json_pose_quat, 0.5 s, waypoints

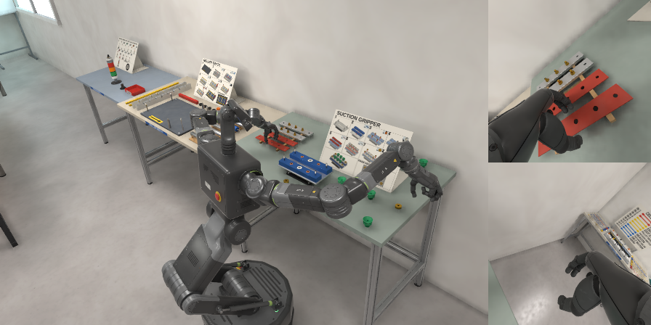R 523 -608 1072, 0 0 -100, 60 -80 0, 46, tips 15 16 124, 23 77 125, 6 78 126, -10 40 66, -22 39 60. L 495 382 889, 0 0 -100, -98 -18 0, 53, tips 15 -12 125, 24 -80 125, 6 -81 126, -10 -40 66, -22 -39 60. Base. Camera -577 -1288 2066, 39 74 -55, 85 -52 -11
{"right": {"position": [0.523, -0.608, 1.072], "rotation": [0.000, -0.949, -0.314, 0.002], "gripper": 0.046, "thumb": [0.015, 0.016, 0.124], "index": [0.023, 0.077, 0.125], "middle": [0.006, 0.078, 0.126], "ring": [-0.010, 0.040, 0.066], "little": [-0.022, 0.039, 0.060]}, "left": {"position": [0.495, 0.382, 0.889], "rotation": [0.000, -0.767, 0.642, 0.001], "gripper": 0.053, "thumb": [0.015, -0.012, 0.125], "index": [0.024, -0.080, 0.125], "middle": [0.006, -0.081, 0.126], "ring": [-0.010, -0.040, 0.066], "little": [-0.022, -0.039, 0.060]}, "base": [0.000, 0.000, 0.000]}

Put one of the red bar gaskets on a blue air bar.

{"right": {"ring": [-0.010, 0.040, 0.065], "little": [-0.021, 0.039, 0.060]}, "left": {"position": [0.495, 0.381, 0.872], "rotation": [-0.001, -0.767, 0.642, -0.002], "thumb": [0.015, -0.013, 0.125], "little": [-0.021, -0.039, 0.060]}}
